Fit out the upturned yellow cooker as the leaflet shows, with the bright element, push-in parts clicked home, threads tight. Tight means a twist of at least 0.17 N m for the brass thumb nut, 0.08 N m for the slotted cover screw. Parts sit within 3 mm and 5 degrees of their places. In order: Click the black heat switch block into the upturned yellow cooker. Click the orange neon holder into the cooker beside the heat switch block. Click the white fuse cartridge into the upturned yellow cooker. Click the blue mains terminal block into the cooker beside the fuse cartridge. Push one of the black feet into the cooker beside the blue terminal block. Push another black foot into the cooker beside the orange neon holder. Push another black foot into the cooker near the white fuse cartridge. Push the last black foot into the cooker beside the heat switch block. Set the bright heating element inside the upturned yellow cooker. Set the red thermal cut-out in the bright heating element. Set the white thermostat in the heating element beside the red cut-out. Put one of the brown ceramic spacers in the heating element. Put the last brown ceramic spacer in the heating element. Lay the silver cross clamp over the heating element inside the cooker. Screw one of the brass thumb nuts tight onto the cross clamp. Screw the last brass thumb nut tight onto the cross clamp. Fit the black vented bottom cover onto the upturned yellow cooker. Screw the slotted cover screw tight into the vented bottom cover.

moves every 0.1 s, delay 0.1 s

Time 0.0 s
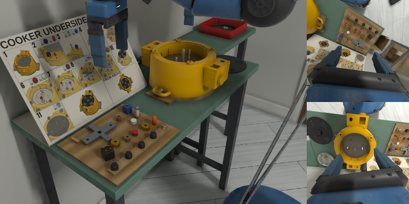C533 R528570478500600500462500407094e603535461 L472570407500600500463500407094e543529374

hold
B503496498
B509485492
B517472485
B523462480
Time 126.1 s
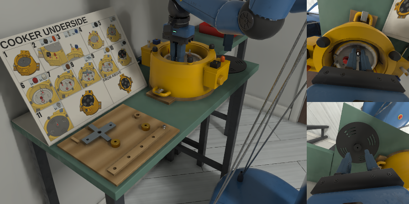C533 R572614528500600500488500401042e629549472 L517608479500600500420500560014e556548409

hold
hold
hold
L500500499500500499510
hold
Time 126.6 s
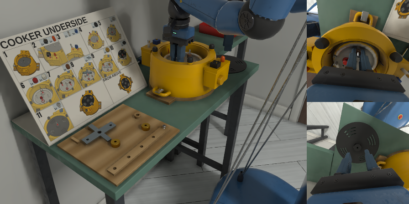C533 R572614528500600500488500401042e629549472 L517609479500600500420500560014e556548409

hold
hold
L500497500
L500488500
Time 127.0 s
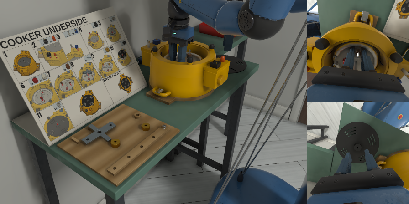C533 R572614528500600500488500401042e629549472 L517609479501600500420501560024e556548409

L500477500
L496468495
L491465488
L481479476500501500500
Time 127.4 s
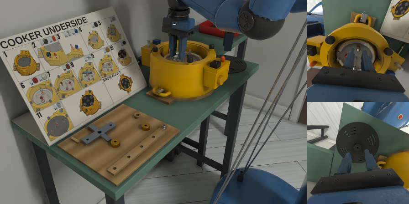C533 R572614528500600500488500401042e629549472 L515595476501600501420500560024e556548408

L472497465500501500503
L469507460499501500500
L468509461499501500504
L469511461500501500500
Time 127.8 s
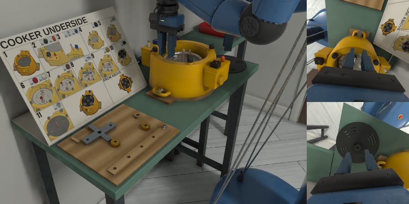C533 R572614528500600500488500401042e629549472 L504596462501600500421501562025e555549402

L470513462500501501500
L470515462
L470517462499501501503
L470517463
